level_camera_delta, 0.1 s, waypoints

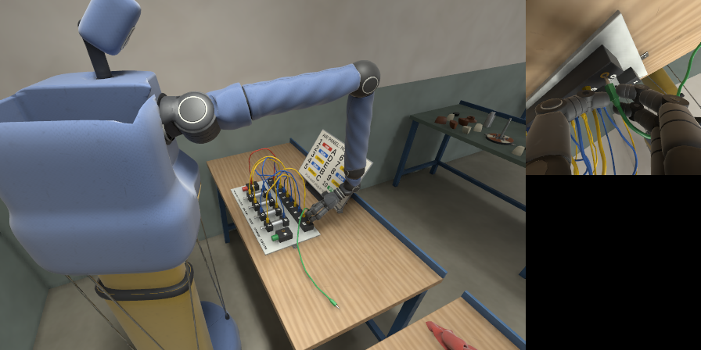R 198 911 953, -78 60 -17, -14 -43 -89, 4, tips 0 -16 159, 15 13 161, -15 10 161. Base. Camera 1847, -1 57 82, 100 2 0

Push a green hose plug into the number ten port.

R499502499497500502496t500502499i500496499m500499499 B500500500
